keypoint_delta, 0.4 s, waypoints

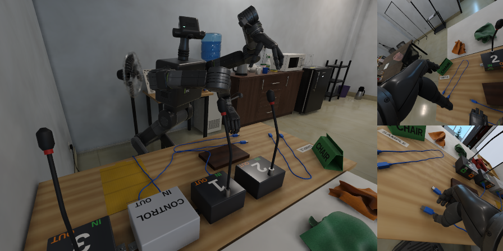R 261 461 981, 8 100 2, 29 0 -96, 30, tips 15 24 124, 21 69 125, 4 69 125, -13 70 121, -27 72 109. L 336 95 873, 0 100 0, -81 0 58, 96, tips 15 12 123, 21 -106 124, 4 -106 125, -13 -107 122, -28 -104 102. Base. Camera 1269, 0 40 91, 100 0 0

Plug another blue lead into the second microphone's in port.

R505509508498500505503501498t500499500i500500500m500500500r500500500l500500500 L500500500500500499500500499 B500500500
